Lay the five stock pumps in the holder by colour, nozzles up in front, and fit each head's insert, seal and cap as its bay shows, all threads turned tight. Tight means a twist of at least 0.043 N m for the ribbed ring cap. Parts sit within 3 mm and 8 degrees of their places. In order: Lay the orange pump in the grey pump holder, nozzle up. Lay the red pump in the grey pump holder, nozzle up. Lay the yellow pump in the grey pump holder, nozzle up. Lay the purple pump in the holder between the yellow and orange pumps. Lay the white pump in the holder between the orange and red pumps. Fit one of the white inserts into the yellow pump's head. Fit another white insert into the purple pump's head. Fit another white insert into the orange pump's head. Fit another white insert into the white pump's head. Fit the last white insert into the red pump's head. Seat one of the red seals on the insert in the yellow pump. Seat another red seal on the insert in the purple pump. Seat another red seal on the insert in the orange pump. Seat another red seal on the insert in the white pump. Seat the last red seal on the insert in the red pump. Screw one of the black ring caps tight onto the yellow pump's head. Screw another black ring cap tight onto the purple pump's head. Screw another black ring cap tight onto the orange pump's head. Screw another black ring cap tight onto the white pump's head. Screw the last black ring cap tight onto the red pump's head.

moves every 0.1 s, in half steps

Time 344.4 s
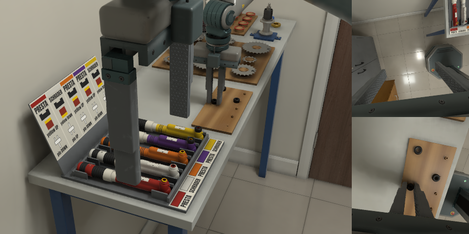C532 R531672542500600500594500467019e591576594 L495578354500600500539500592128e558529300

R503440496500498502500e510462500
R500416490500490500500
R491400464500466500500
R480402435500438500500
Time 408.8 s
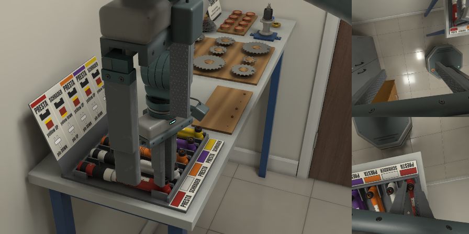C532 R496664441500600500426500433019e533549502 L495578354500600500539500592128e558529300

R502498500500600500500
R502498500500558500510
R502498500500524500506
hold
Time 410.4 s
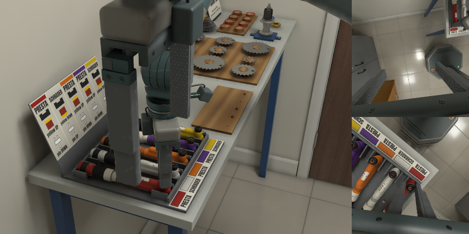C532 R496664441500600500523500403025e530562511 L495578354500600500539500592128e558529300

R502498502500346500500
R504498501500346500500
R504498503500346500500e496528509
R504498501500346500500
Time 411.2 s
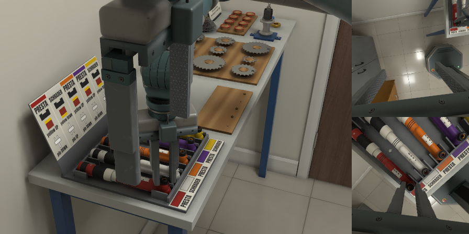C532 R496664441500600500594500533025e529571515 L495578354500600500539500592128e558529300

R502498502500346500500e499520506
R504498501500346500500
R502498500500354500500
R502498500500392500500
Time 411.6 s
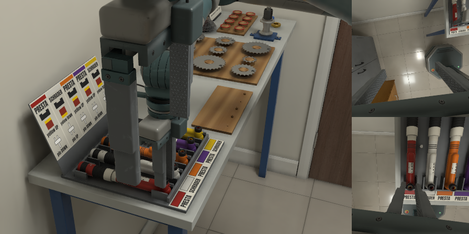C532 R496664441500600500541500591025e529574516 L495578354500600500539500592128e558529300

hold
hold
hold
hold
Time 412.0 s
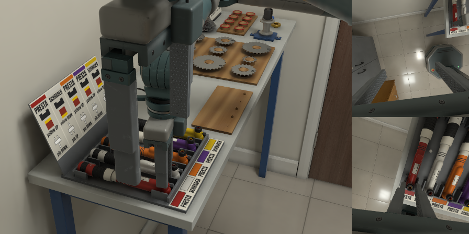C532 R496664441500600500524500597025e529575516 L495578354500600500539500592128e558529300

R504498501500500500494
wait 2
R504498501500500500494
hold
R504498501500500500494
R504498501500508500500
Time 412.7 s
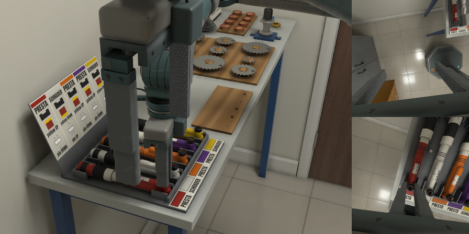C532 R496664441500600500524500597019e529575516 L495578354500600500539500592128e558529300

R502498500500546500500
R502498500500590500500
R502498500500626500500e500486490
R502498500500644502500
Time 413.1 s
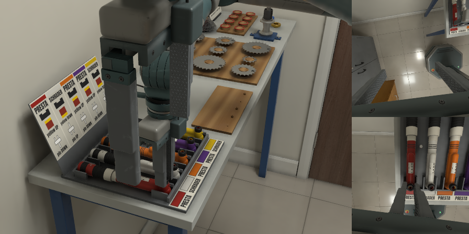C532 R496664441500600500557500582019e529574516 L495578354500600500539500592128e558529300

R502498500500652502500
R502498500500654502500
R502498500500654500500e502478490
R502498500500654500500
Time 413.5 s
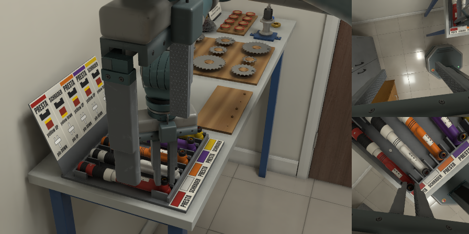C532 R496664441500600500599500513019e529571515 L495578354500600500539500592128e558529300

R502498500500654500500
R502498500500654502500
R502498502500654502500
R504498503500654500500e503472484
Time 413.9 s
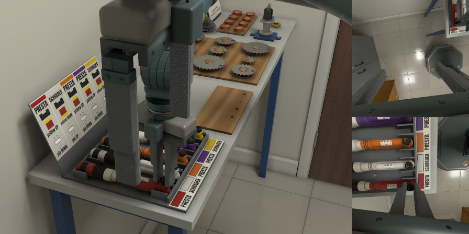C532 R496664440500600500576500435019e530567513 L495578354500600500539500592128e558529300

R504498503500654500500
R502498500500654500500
R502498500500654500500
R502498500500654500500
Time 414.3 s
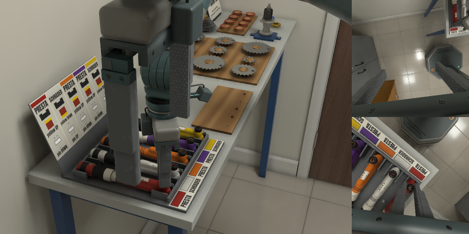C532 R496664440500600500503500400019e530562510 L495578354500600500539500592128e558529300

R502498502500654500500
R502498500500654500500e508460469
R502498500500654500500
R502498500500646500500
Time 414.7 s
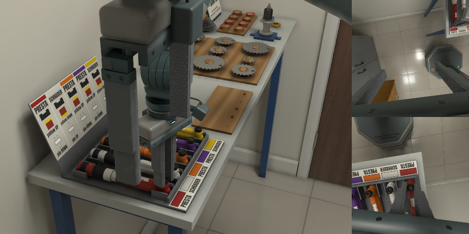C532 R495664440500600500428500431019e531556506 L495578354500600500539500592128e558529300

R502498500500608500500
R504498503500562500510
R504498503500528500506
hold
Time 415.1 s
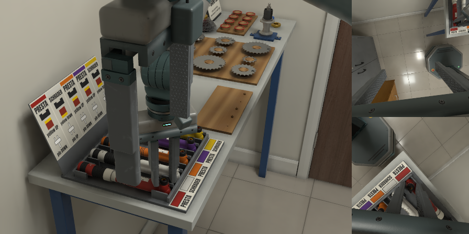C532 R495664441500600500404500471025e532552503 L495578354500600500539500592128e558529300

R502498500500502500500
hold
hold
hold
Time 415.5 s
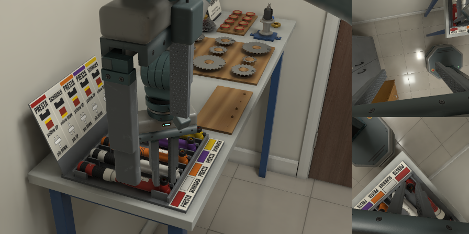C532 R495664440500600500404500472025e532552503 L495578354500600500539500592128e558529300

hold
R504498503500454500500
R504498503500406500500
R504498503500368500500
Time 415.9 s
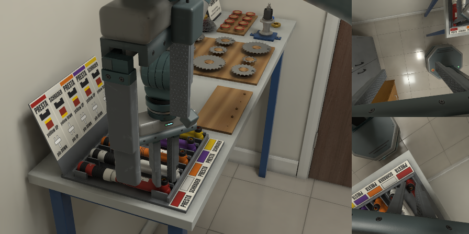C532 R496664440500600500416500446025e532553505 L495578354500600500539500592128e558529300

R502498502500354500500
R502498500500350502500
R502498500500348502500
R504498501500346502500
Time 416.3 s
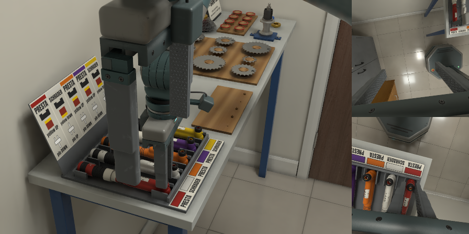C532 R495664441500600500481500402025e531560509 L495578354500600500539500592128e558529300

R502498500500346500500
R502498500500346500500
R502498502500346500500e496530511
R502498502500346500500
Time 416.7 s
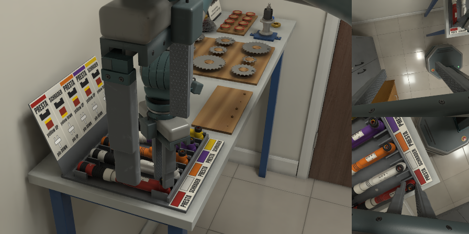C532 R495664441500600500560500420025e530565512 L495578354500600500539500592128e558529300

R504498501500346500500
R504498501500346500500
R504498503500346500500
R502498500500346500500
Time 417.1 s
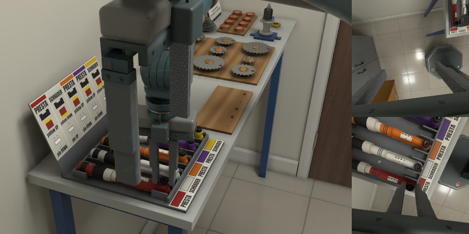C532 R496664441500600500600500492025e529570514 L495578354500600500539500592128e558529300

R502498500500346500500
R502498500500346502500e497522504
R502498502500346502500
R504498503500346500500
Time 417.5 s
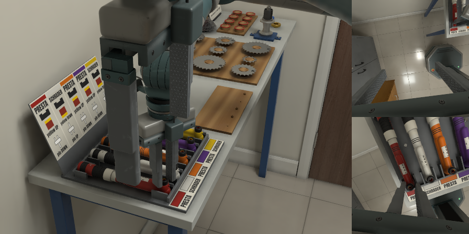C532 R495664441500600500573500569025e529573516 L495578354500600500539500592128e558529300

R502498502500354500500
R502498500500392500500
hold
R504498501
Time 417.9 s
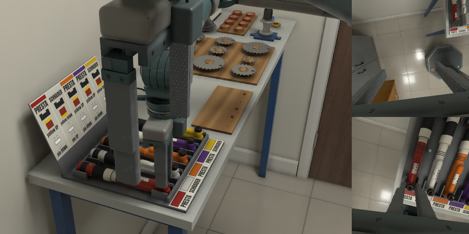C532 R495664441500600500527500596025e529576517 L495578354500600500539500592128e558529300

hold
hold
R502498500500500500495
hold
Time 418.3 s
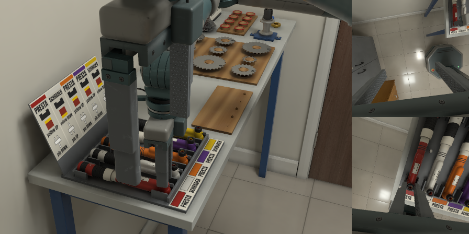C532 R496664441500600500524500597020e529576517 L495578354500600500539500592128e558529300

R502498500500500500495
hold
R504498501500506500500
R504498501500542500500
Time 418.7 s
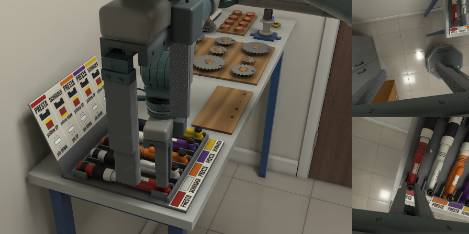C532 R495664441500600500525500597019e529576517 L495578354500600500539500592128e558529300

R504498501500586500500e500488492
R502498500500620500500
R502498500500636500500
R502498502500640500500
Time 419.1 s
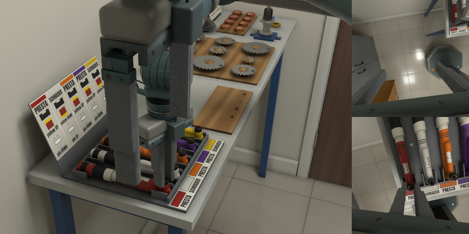C532 R496664440500600500577500564019e529574516 L495578354500600500539500592128e558529300

R502498502500642500500
R502498502500642500500e501482492
R504498501500644500500
R504498501500644500500
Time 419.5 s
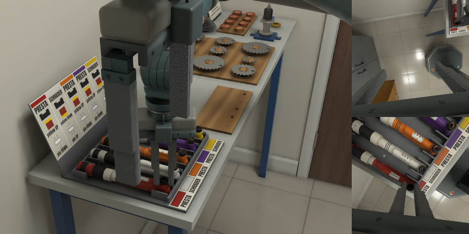C532 R495664441500600500600500492019e529571515 L495578354500600500539500592128e558529300

R504498501500644500500
R504498501500644500500e503474486
R502498500500644500500
R502498500500644500500
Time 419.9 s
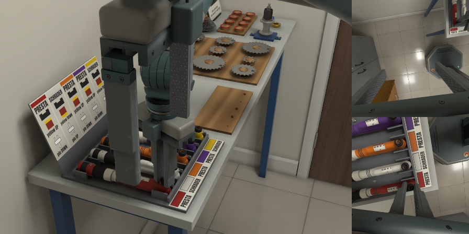C532 R496664441500600500565500424019e529567513 L495578354500600500539500592128e558529300

R502498500500644500500
R502498500500644502500
R502498502500644502500
R502498502500642500500
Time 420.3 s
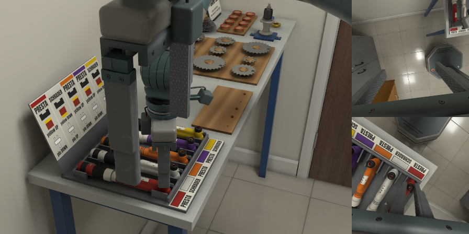C532 R495664440500600500493500400019e530562511 L495578354500600500539500592128e558529300

R504498503500642500500e504468476
R502498500500644500500
R502498500500644500500
R502498500500644500500
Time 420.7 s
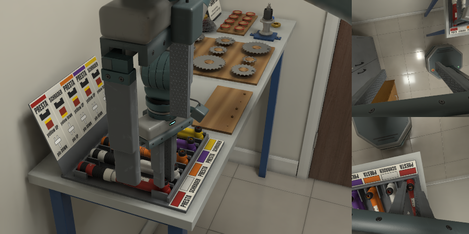C532 R495664440500600500425500434020e531557507 L495578354500600500539500592128e558529300

R502498502500636500500
R504498503500600500500
R504498501500560500500
hold
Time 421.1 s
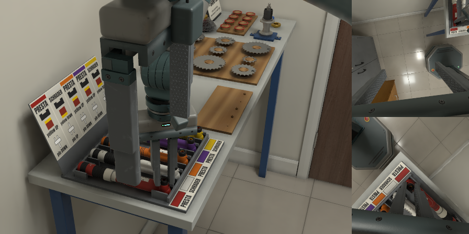C532 R495664441500600500402500480020e532553504 L495578354500600500539500592128e558529300

hold
hold
hold
R502498502500500500510
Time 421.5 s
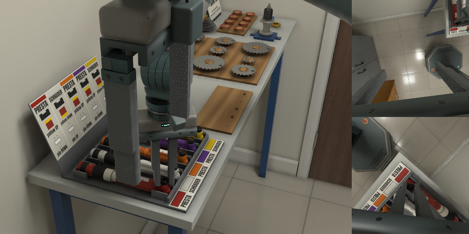C532 R496664440500600500402500482022e532552504 L495578354500600500539500592128e558529300

R502498502500500500508
R502496500
R502484500
R504470501
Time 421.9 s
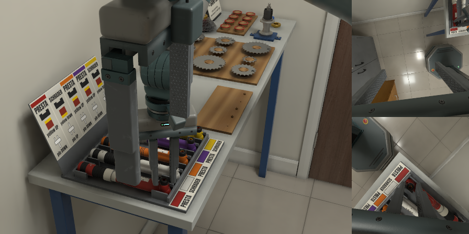C532 R495663440500600500402500482027e532552504 L495578354500600500539500592128e558529300

R506456499
R511450498
R515442497
R522434494500500500540
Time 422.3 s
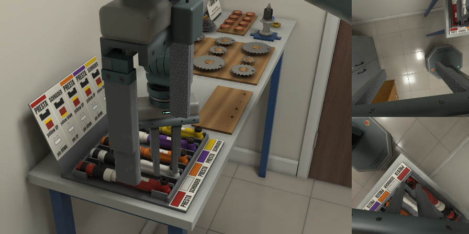C532 R497656440500600500402500482027e534547505 L495578354500600500539500592128e558529300

R530414491500500500540
R539394487500500500540
R546380484500500500537
R548378483
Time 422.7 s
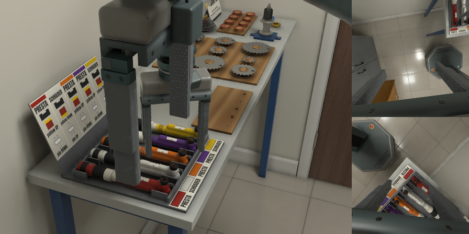C532 R502640438499600500402499482100e539537506 L495578354500600500539500592128e558529300

R543394486
R535418488
R522450494
hold
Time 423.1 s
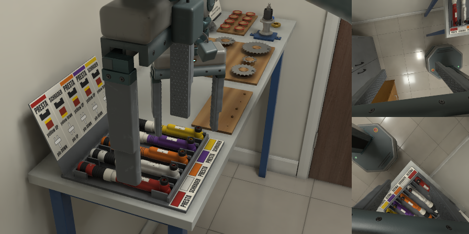C532 R507627436500600500402500482100e544528506 L495578354500600500539500592128e558529300

hold
hold
hold
hold
R507506518500492500495
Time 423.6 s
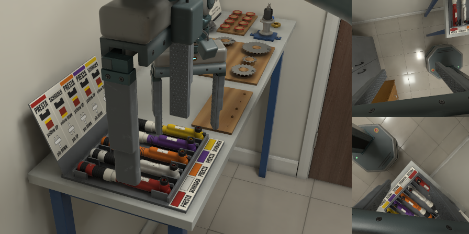C532 R507627436500600500402500482100e544528506 L495578354500600500539500592128e558529300

R509518536500484500500
R513532561500472500495
R517544583500462500500
R521552595500456500495
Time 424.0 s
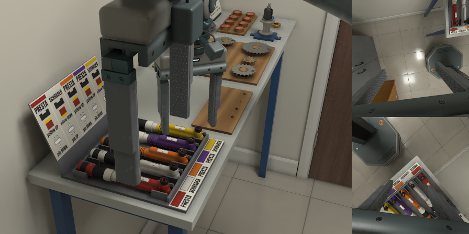C532 R509632445500600500406500467086e544530514 L495578354500600500539500592128e558529300

R522556602500452500500
R521556604500452500495
R521556604500452500500
R521556604500452500495
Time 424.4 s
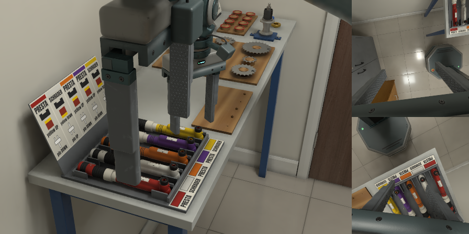C532 R511641461500600500417500444076e545536529 L495578354500600500539500592128e558529300

R521558604500450500500
R521558604500450500495
R521558604500450500500e525542586
R521556604502452500495
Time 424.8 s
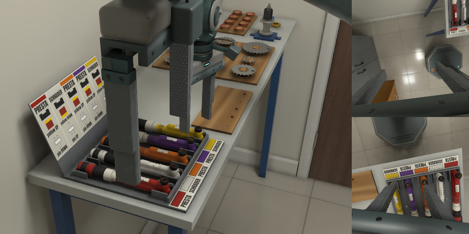C532 R514651478500600499436499423066e548543544 L495578354500600500539500592128e558529300

R522554600502454500500
R519546585502460500495
R516538568500470500500
R510530543500482500495
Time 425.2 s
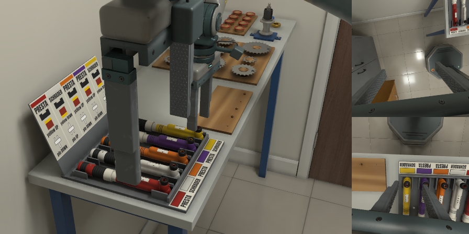C532 R517658491500600500453500412056e552548555 L495578354500600500539500592128e558529300

R506530522
R502528509500496500495
R502526502
R502520500500500500495
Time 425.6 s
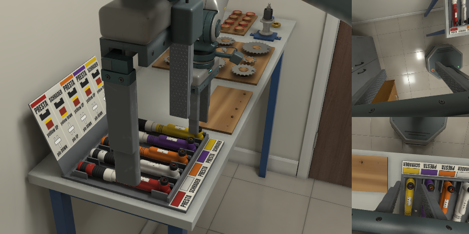C532 R517663492500600500456500410046e552552557 L495578354500600500539500592128e558529300

R504514501
R502508500500500500495
hold
R502500500500500502495
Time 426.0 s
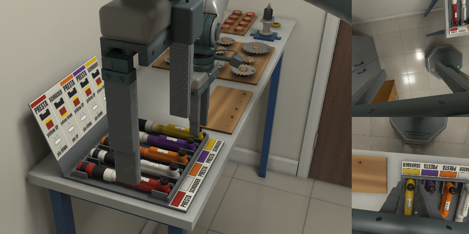C532 R517664492500600500456500410036e551553557 L495578354500600500539500592128e558529300

hold
R504498501500500500495
R502498502500500500500
R502498502500500500495
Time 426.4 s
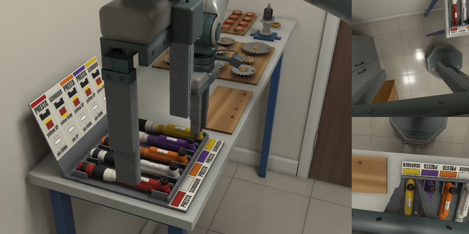C532 R517664492500600500456500410026e552553557 L495578354500600500539500592128e558529300

hold
R502500500500500500495
hold
R504498501500500500495
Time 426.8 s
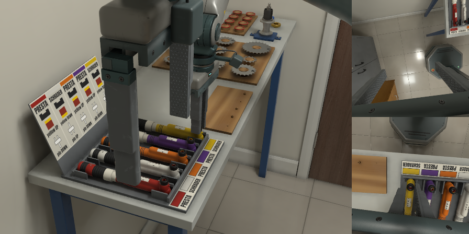C532 R517664492500600500455500410020e551553557 L495578354500600500539500592128e558529300

R504498501
hold
hold
R502498500500500500495
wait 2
R502498500500544500500
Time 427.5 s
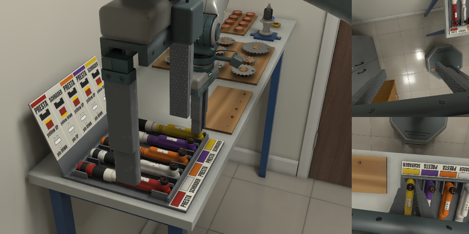C532 R517664492500600500455500411019e551553557 L495578354500600500539500592128e558529300

R502498500500588500500e498486489
R502498502500624500500
R504498503500630500500
R504498503500600500500
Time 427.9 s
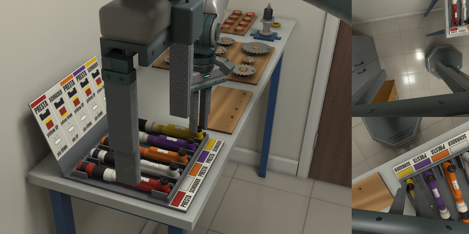C532 R517664492500600499412500452020e551551555 L495578354500600500539500592128e558529300

R504498501500558500505
hold
hold
hold
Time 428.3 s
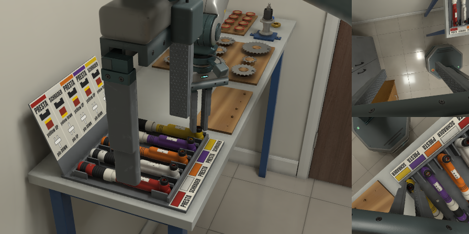C532 R517664492500600499405500468019e551550555 L495578354500600500539500592128e558529300

hold
hold
R502498502500502500505
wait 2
R502496500
R502494500
hold
R504494501
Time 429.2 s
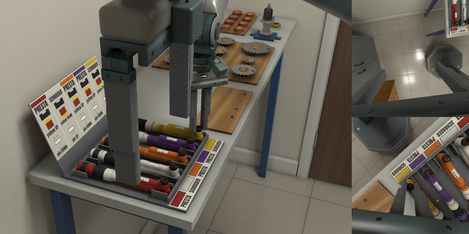C532 R517664492500600499405500468019e551550555 L495578354500600500539500592128e558529300

hold
hold
hold
R502500502502500502490
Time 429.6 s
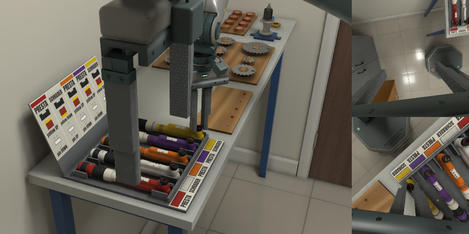C532 R517664492500600499405500468019e552550555 L495578354500600500539500592128e558529300

R502504502
hold
R502502500500500500510
R502500500500500500506
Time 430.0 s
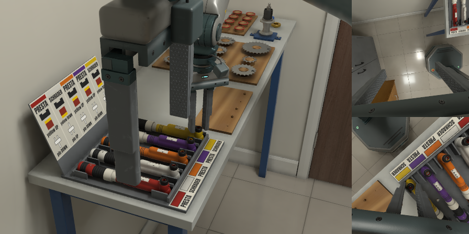C532 R517664492500600500405500468027e551550555 L495578354500600500539500592128e558529300

hold
hold
R504498501500494500500
R504498501500458500500e500504502
R504498501500418500500
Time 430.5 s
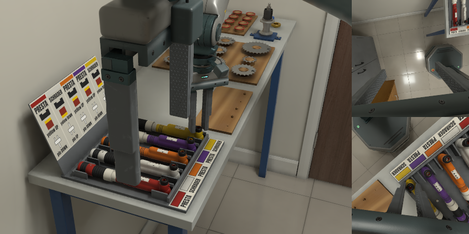C532 R517664492500600500407500463025e551550555 L495578354500600500539500592128e558529300

R502498500500386500500
R502498500500370500500e500522512
R502498500500364500500
R502498500500362500500
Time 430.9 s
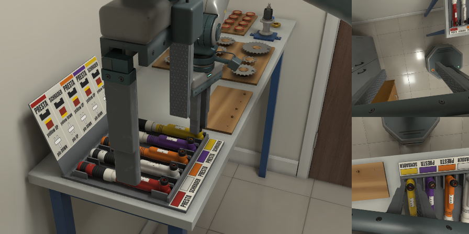C532 R517664492500600500448500414025e551553556 L495578354500600500539500592128e558529300

R502498500500362500500e500520512
R502500500500362500500
R504500503500360500500e500518510
R504500503500360500500
